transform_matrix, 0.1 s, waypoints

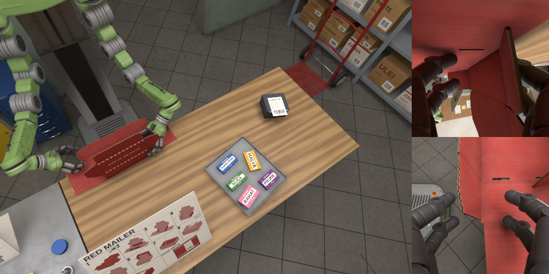R 537 -181 888, -3 72 -69, 100 4 0, 60, tips 18 -38 146, 18 38 147, -18 38 146, -18 -38 147. L 652 104 884, 32 -77 -55, 94 31 11, 56, tips 18 36 147, 18 -36 146, -18 -35 146, -18 35 146. Base. Camera 1222 31 2009, -37 28 -88, 53 84 4
right matrix: -0.029 0.999 -0.027 0.537 0.693 0.040 0.720 -0.181 0.720 0.002 -0.694 0.888; gripper: 0.060; thumb: 0.018 -0.038 0.146; index: 0.018 0.038 0.147; middle: -0.018 0.038 0.146; ring: -0.018 -0.038 0.147
left matrix: -0.086 0.944 0.319 0.652 0.554 0.311 -0.772 0.104 -0.828 0.110 -0.550 0.884; gripper: 0.056; thumb: 0.018 0.036 0.147; index: 0.018 -0.036 0.146; middle: -0.018 -0.035 0.146; ring: -0.018 0.035 0.146
base: 0.000 0.000 0.000

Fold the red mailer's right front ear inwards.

right matrix: -0.028 0.999 -0.029 0.540 0.693 0.040 0.720 -0.180 0.720 0.000 -0.694 0.886
left matrix: -0.078 0.943 0.323 0.652 0.564 0.309 -0.766 0.104 -0.822 0.122 -0.556 0.866; index: 0.018 -0.035 0.148; middle: -0.018 -0.036 0.146; ring: -0.018 0.033 0.147
